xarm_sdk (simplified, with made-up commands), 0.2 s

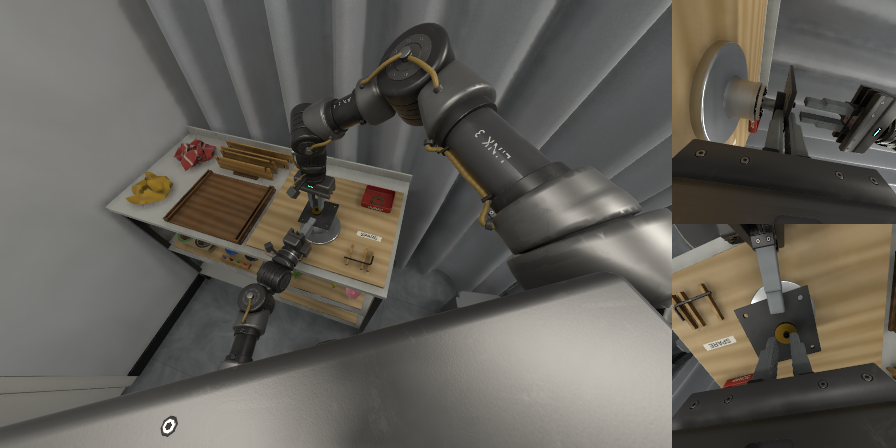R 580 -60 146, 0 0 -100, 59 81 0, 18. L 543 -33 103, 76 -65 0, 0 0 100, 5. Head -13 56. Camera 120 -16 715, 54 -13 -83, -23 -97 0
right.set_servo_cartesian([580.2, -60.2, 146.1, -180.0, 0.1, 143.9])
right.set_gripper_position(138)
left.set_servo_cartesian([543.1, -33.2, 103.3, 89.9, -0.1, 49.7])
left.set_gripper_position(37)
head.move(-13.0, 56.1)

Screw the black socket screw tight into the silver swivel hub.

right.set_servo_cartesian([580.8, -58.3, 140.9, -180.0, 0.1, 143.8])
left.set_servo_cartesian([542.3, -33.0, 99.9, 89.1, -0.1, 49.7])
left.set_gripper_position(0)
head.move(-12.9, 56.0)
